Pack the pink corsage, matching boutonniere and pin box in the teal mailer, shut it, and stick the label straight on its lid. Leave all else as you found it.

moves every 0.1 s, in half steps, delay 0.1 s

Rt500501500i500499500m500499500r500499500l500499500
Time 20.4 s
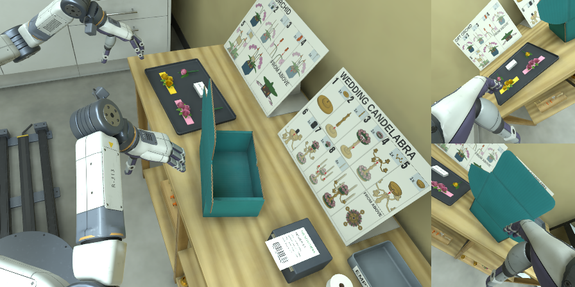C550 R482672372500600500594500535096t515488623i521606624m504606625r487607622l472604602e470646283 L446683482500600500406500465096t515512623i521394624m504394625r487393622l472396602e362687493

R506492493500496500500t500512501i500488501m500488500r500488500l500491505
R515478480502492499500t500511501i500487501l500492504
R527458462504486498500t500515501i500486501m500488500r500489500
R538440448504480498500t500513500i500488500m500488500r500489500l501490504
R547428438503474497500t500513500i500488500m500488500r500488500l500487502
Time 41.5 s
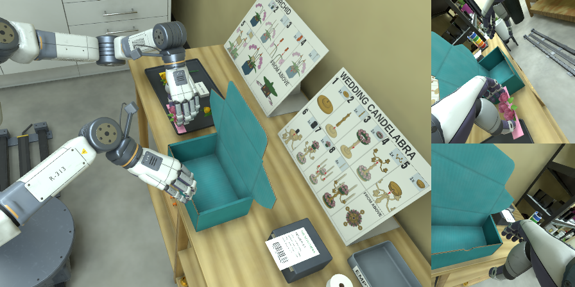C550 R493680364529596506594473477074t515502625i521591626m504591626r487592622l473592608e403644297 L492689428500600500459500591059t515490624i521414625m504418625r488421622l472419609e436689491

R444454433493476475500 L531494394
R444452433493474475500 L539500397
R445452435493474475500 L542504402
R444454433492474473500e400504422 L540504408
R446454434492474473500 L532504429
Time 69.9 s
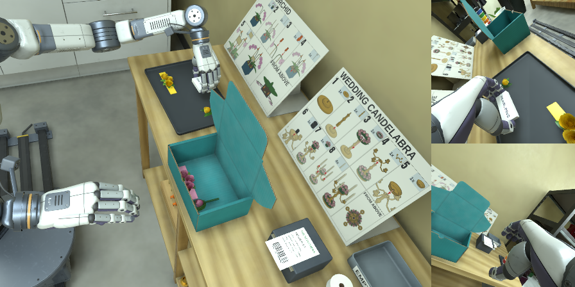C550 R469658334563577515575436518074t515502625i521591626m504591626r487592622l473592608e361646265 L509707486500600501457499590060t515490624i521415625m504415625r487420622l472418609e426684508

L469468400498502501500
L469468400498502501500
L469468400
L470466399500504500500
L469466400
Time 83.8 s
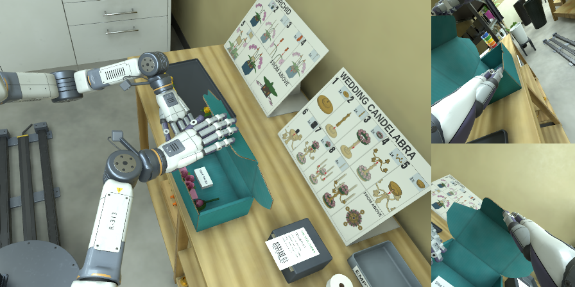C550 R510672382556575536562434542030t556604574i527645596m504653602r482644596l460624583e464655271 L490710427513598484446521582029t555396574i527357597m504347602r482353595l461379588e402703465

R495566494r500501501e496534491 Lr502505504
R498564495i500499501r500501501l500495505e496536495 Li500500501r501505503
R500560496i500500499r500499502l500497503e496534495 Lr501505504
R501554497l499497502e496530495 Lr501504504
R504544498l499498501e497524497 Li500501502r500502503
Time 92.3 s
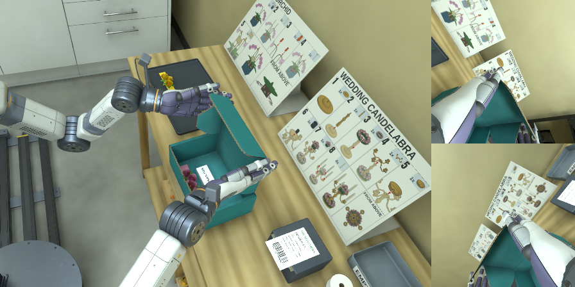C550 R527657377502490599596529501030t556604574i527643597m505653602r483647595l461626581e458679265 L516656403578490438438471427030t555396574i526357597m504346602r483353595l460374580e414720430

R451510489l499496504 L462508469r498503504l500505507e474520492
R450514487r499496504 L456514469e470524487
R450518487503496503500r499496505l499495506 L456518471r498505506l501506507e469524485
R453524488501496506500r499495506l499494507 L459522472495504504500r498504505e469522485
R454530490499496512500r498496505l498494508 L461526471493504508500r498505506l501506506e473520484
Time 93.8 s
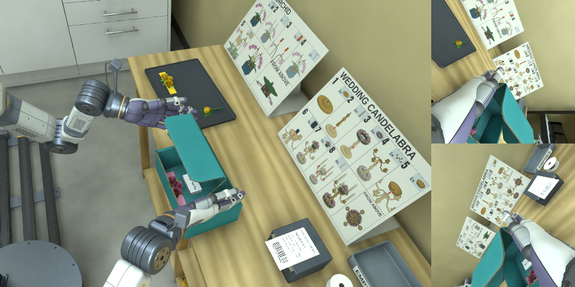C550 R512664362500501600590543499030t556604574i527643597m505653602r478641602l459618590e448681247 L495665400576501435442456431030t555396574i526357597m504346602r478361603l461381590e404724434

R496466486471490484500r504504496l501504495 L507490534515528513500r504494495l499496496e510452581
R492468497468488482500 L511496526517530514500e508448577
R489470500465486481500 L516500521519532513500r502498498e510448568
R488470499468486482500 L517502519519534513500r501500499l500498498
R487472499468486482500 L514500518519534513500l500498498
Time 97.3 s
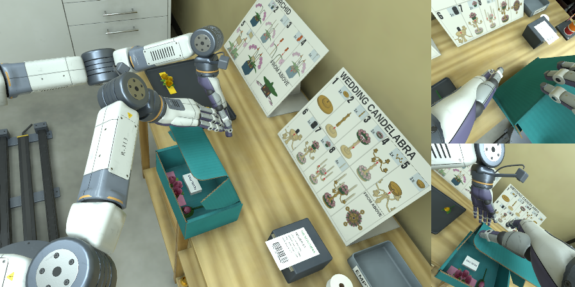C550 R499660389516598507589482542070t565534618i522615620m504622622r486624615l465617593e464631293 L508678412452568445420440496030t555396574i526357597m504347602r482355597l460376584e438667449

Rt456465498m500488502r501489504l505492506
Rt477481494l502497502
Rt493492497l501497502
Rt502500500l501498501
R500504500l501498501
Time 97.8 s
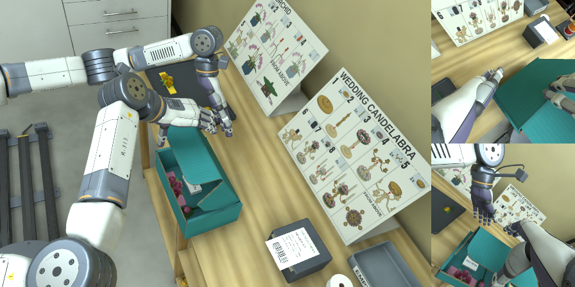C550 R499660389516598507589482542096t511483621i521606624m504606625r487607622l471604602e464631293 L508678412452568445420440496030t555396574i526357597m504347602r482355597l460376584e438667449

R495516498500502500500t503504502l501499501
R492532497501504497500 L497500499
R487540495 L486504493e489504516
R483542492l500501499 L475508487e483508525
R478538490502500499500 L464510483500502500500e475508533
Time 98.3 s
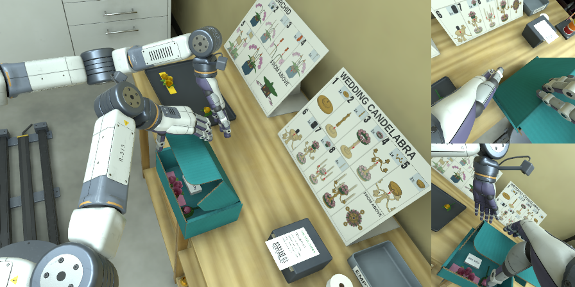C550 R497666388517598508590481540096t515488623i521606624m504606625r487607622l472603603e464634292 L506678411452568445420440496030t555396574i526357597m504347602r482355597l460376584e437667450

R474538490501500497500 L461512480e475508533
R473538488501500497500 L466514482500502500500e477508528
R475538489 L475512487
R478536490501500497500i500499501 L482510493
R481532491m501499501 L486510493
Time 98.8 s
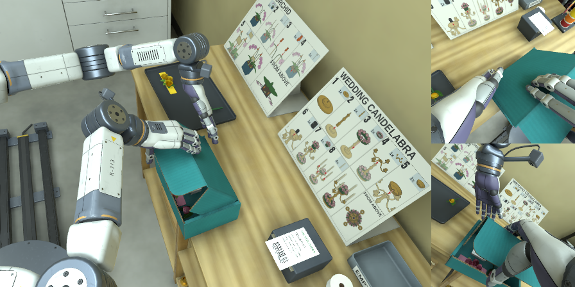C550 R491676385519598509589479540096t515488623i521607624m504608625r487607622l473601604e465638288 L498681407451568445420440497030t555396574i526357597m504347602r482355597l460376584e431670458

R489518496 L492506497
R497508499i499497501
Rm500497501
Rt501500500m500496501
Ri500496501
L503500501
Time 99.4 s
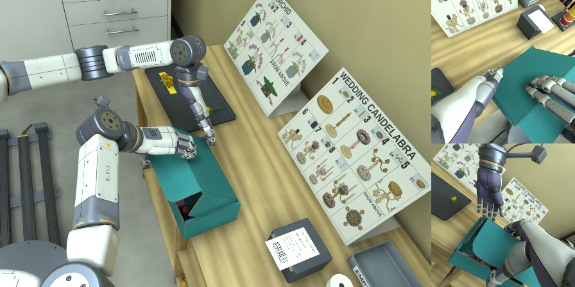C550 R489679385521597509589477540096t515487623i521607624m504608625r487607622l473601604e466641287 L496682406451568445420440497030t555396574i526357597m504347602r482355597l460376584e430671459

R508502503m500496500 L511496506
R517504508e500496504 L522492510
R522504510i499497501 L529492511
R525502511i499496501 L532494512
R525504511t500503501m500498501 L530496513
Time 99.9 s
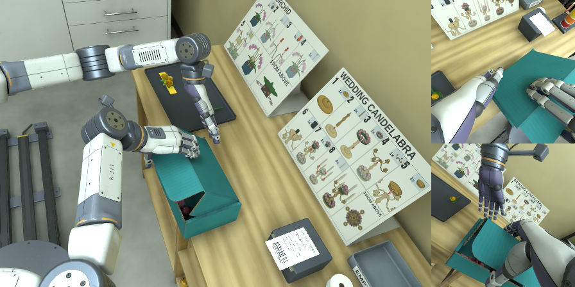C550 R492679386520597509589478540096t515486622i521605624m504606625r487607622l473601604e466640288 L500681408451568445420440497030t555396574i526357597m504347602r482355597l460376584e432669457

R526506510i500495501 L528500514
R526506510t500505502i500495502 L522504510
R526506510i500493502 L516506506
R525506511i500492503 L503510503
R522506510t499506501i500491502m500499500l499502499 L496510500
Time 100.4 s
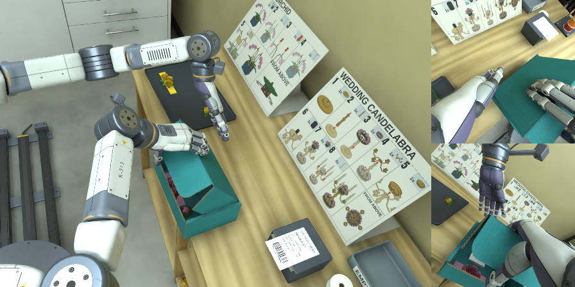C550 R498679389521597509589477540096t516485622i520604625m504605626r487607622l473602604e466641291 L506681410451568445420440497030t555396574i526357597m504346602r482355597l460376584e435667453

R516506506t499506502i501491502l499502499
Rt499506502m500501500l499503498 L500504500
Ri501492502m500502500l499503498
Rt499506502i500490503l499503498
Rt499507502
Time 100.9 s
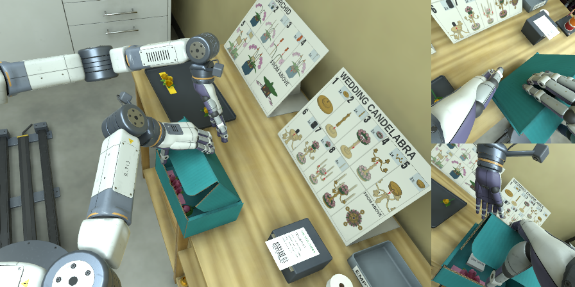C550 R501679390521597509589477540096t515486622i521602625m504606626r487607622l472603603e466642291 L505682410451568445420440497030t555396574i526357597m504347602r482355597l460376584e435668454

Ri500490502 L500500500
Rt500508502l499502499 L491494495
Rt500507502i500494501l500501499 L479490492
Rl500501500 L470492487
R500504500 L467496486
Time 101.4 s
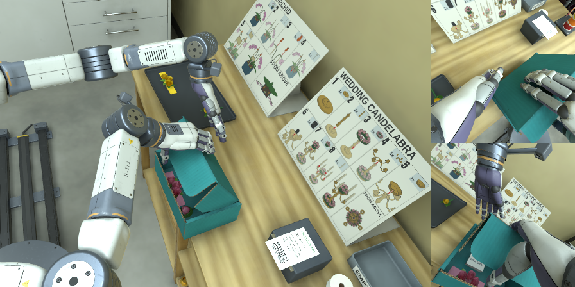C550 R501679390521597510589477540096t515489623i521600626m504606626r487607622l472604602e466642291 L502681409451568445420440497030t555396574i526357597m504347602r482355597l460376584e433669456

R492502497 L470502487
R483500492 L475506489
R475496489 L483510492
R475494487 L491510495
R475494487499498503500i499491502e498490490 L497508497
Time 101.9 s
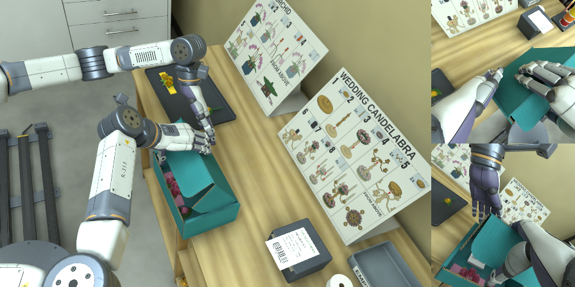C550 R498679388521597509589477540096t515490624i521602625m504606626r487607622l472605602e466642290 L496682406451568445420440497030t555396574i526357597m504347602r482355597l460376584e430672458

R475494489t500503500i499490502e497486488
R475496489i499489502
R478496490
R486498493499500503500t501504501
Rt501502500i499487503
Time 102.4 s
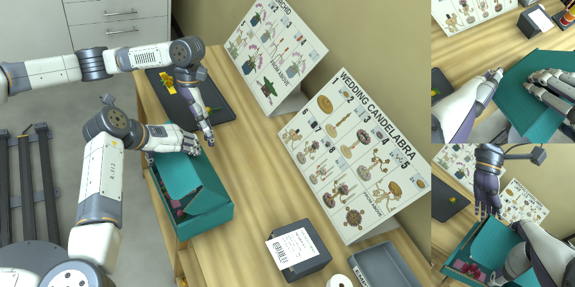C550 R491678385520598509589478541096t515490623i521603625m504606626r487607622l472605602e465639287 L496683406451568445420440497030t555396574i526357597m504347602r482355597l460376584e430673459

L500500500500498500500
hold
Rt500503501i500489503
Ri500490502
hold
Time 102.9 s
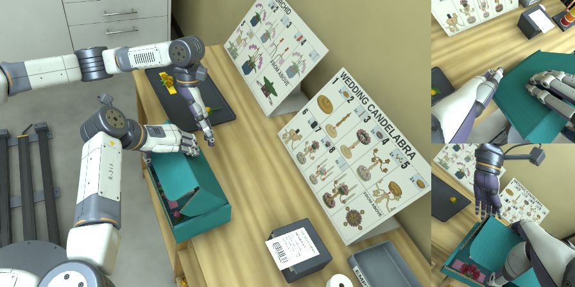C550 R491677385520598509589478540096t516490623i520602625m504606626r487607622l472605602e465639287 L496683406452568445420440496030t555396574i526357597m504347602r482355597l460376584e430673459

hold
Ri501490502
Rt499504501
hold
hold
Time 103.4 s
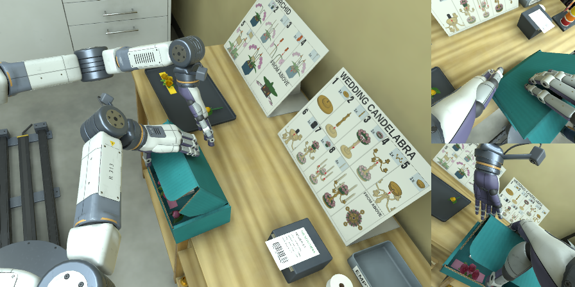C550 R491677385520598509589478540096t516489623i521602625m504606626r487607622l472605602e465639287 L496683406452568445420440496030t555396574i526357597m504347602r482355597l460376584e430673459

hold
hold
hold
Rt498503501
Ri501489503
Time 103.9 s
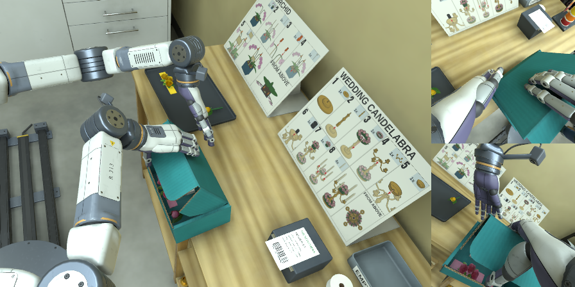C550 R491677385520598509589478540096t516489623i521602625m504606626r487607622l472605602e465639287 L496683406452568445420440496030t555396574i526357597m504347602r482355597l460376584e430673459

hold
Rt499504501
hold
Ri500489502
hold
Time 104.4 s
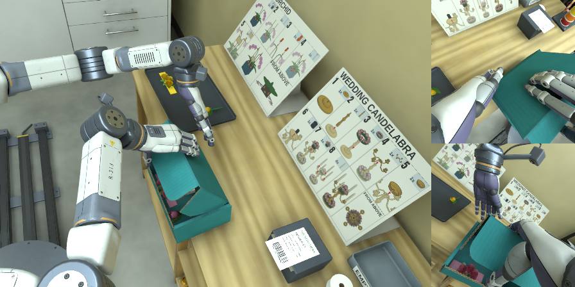C550 R491677385520598509589478540096t515488623i521602625m504606626r487607622l472605602e465639287 L496683406452568445420440496030t555396574i526357597m504347602r482355597l460376584e430673459

Ri500490502
hold
hold
hold
hold
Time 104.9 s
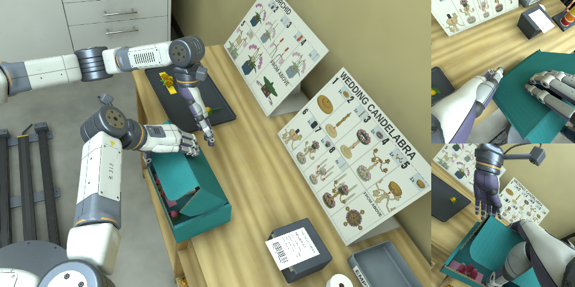C550 R491677385520598509589478540096t515488623i521602625m504606626r487607622l472605602e465639287 L496683406452568445420440496030t555396574i526357597m504347602r482355597l460376584e430673459

hold
hold
hold
hold
hold
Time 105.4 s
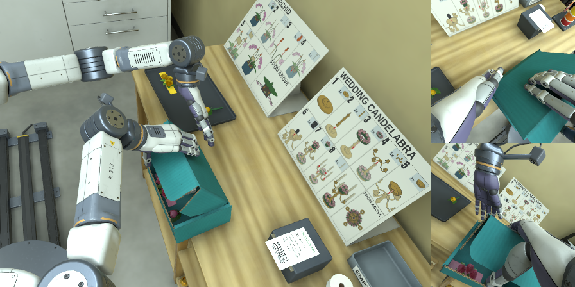C550 R491677385520598509589478540096t515488623i521602625m504606626r487607622l472605602e465639287 L496683406452568445420440496030t555396574i526357597m504347602r482355597l460376584e430673459

hold
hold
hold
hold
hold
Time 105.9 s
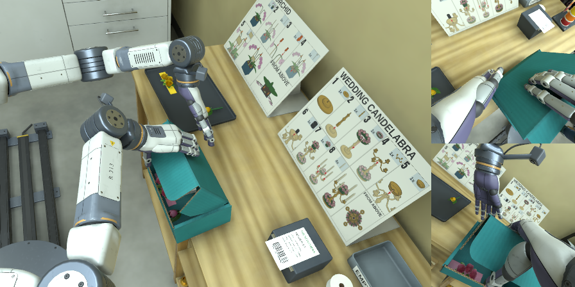C550 R491677385520598509589478540096t515488623i521602625m504606626r487607622l472605602e465639287 L496683406452568445420440496030t555396574i526357597m504347602r482355597l460376584e430673459

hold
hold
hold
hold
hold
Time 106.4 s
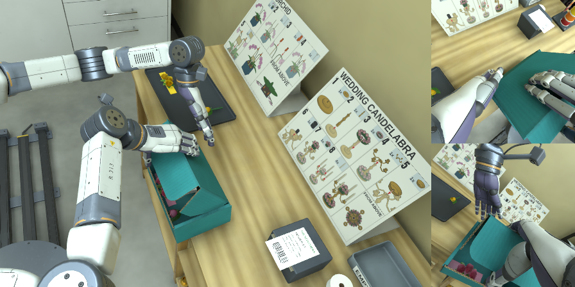C550 R491677385520598509589478540096t515488623i521602625m504606626r487607622l472605602e465639287 L496683406452568445420440496030t555396574i526357597m504347602r482355597l460376584e430673459

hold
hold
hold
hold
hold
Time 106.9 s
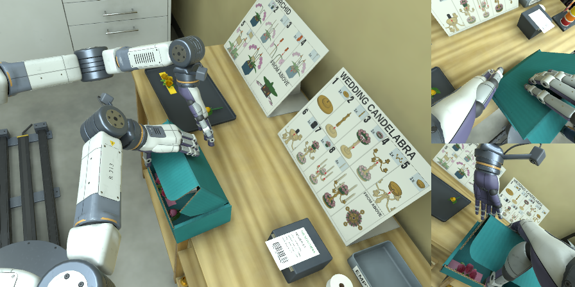C550 R491677385520598509589478540096t515488623i521602625m504606626r487607622l472605602e465639287 L496683406452568445420440496030t555396574i526357597m504347602r482355597l460376584e430673459

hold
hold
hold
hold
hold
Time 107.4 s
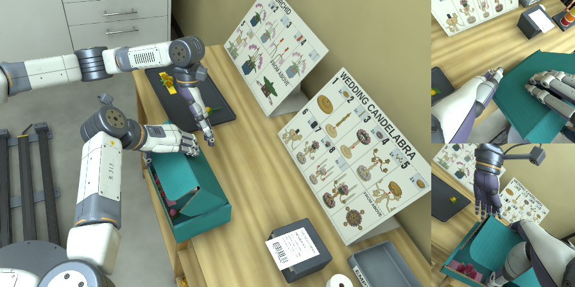C550 R491677385520598509589478540096t515488623i521602625m504606626r487607622l472605602e465639287 L496683406452568445420440496030t555396574i526357597m504347602r482355597l460376584e430673459

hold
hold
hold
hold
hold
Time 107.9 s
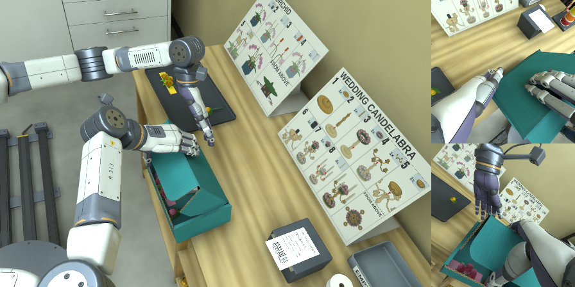C550 R491677385520598509589478540096t515488623i521602625m504606626r487607622l472605602e465639287 L496683406452568445420440496030t555396574i526357597m504347602r482355597l460376584e430673459

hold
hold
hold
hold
Ri499489503
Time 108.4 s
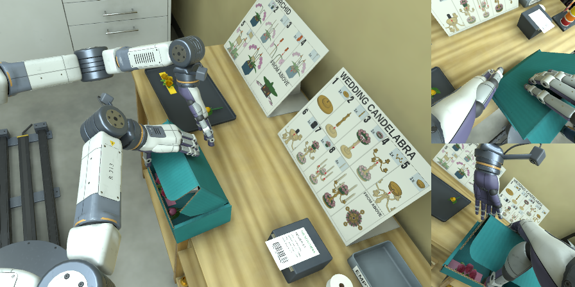C550 R491677385520598509589478540096t515488623i521602625m504606626r487607622l472605602e465639287 L496683406452568445420440496030t555396574i526357597m504347602r482355597l460376584e430673459

Rt500504501
Ri500489502
hold
Ri500491502
Ri500491502
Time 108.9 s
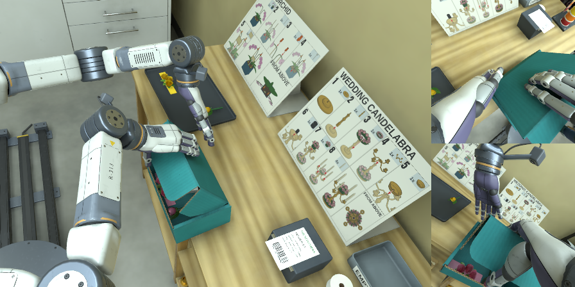C550 R491677385520598509589478540096t516488623i520602625m504606626r487607622l472605602e465639287 L496683406452568445420440496030t555396574i526357597m504347602r482355597l460376584e430673459

Ri500490502
Rt499503500
Ri501489502
Ri501489503
Rt499503501i501489503
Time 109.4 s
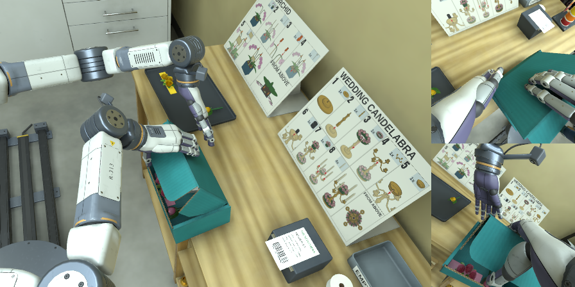C550 R491677385520598509589478540096t516490623i521601625m504606626r487607622l472605602e465639287 L496683406452568445420440496030t555396574i526357597m504347602r482355597l460376584e430673459

hold
Ri501490502
hold
Ri501491502
hold
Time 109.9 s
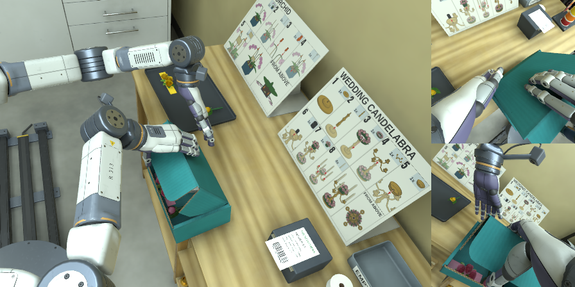C550 R491677385520598509589478540096t516489623i521601625m504606626r487607622l472605602e465639287 L496683406452568445420440496030t555396574i526357597m504347602r482355597l460376584e430673459

hold
Rt498504501i500490502
hold
Rt498503500
hold
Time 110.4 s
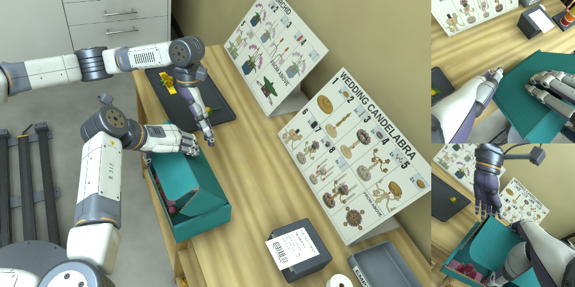C550 R491677385520598509589478540096t515489623i521602625m504606626r487607622l472605602e465639287 L496683406452568445420440496030t555396574i526357597m504347602r482355597l460376584e430673459

hold
Rt499503501i500490502
hold
Rt500503501
Ri500490502
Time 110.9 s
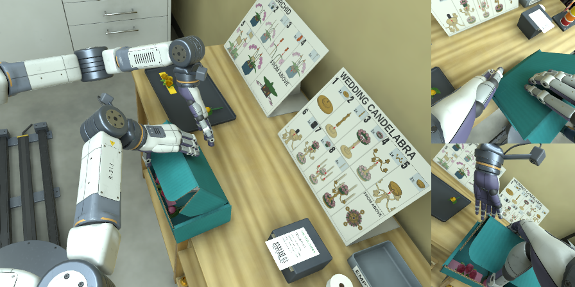C550 R491677385520598509589478540096t515489622i521601625m504606626r487607622l472605602e465639287 L496683406452568445420440496030t555396574i526357597m504347602r482355597l460376584e430673459

hold
hold
hold
hold
hold
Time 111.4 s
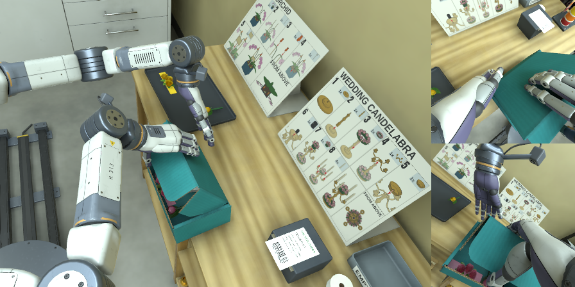C550 R491677385520598509589478540096t515490623i521601625m504606626r487607622l472605602e465639287 L496683406452568445420440496030t555396574i526357597m504347602r482355597l460376584e430673459

hold
hold
hold
hold
hold
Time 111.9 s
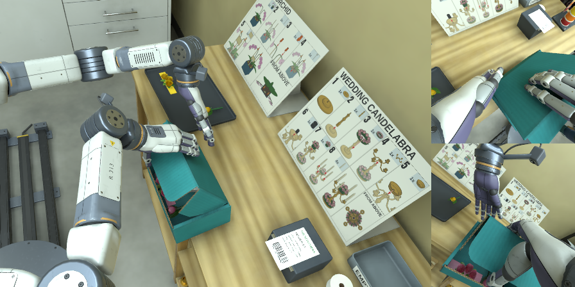C550 R491677385519598509589478540096t515490623i521601625m504606626r487607622l472605602e465639287 L496683406452568445420440496030t555396574i526357597m504347602r482355597l460376584e430673459

Rt500503501
hold
hold
Rt500504501
hold
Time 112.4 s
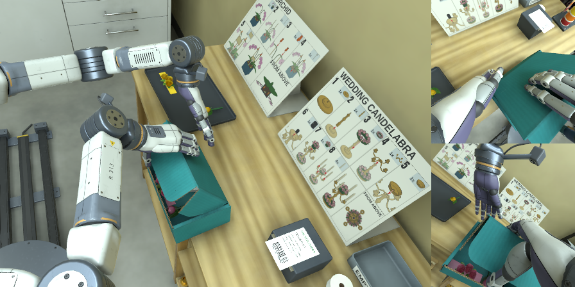C550 R491677385519598509589479540096t515489623i521601625m504606626r487607622l472605602e465639287 L496683406452568445420440496030t555396574i526357597m504347602r482355597l460376584e430673459

hold
hold
hold
hold
hold
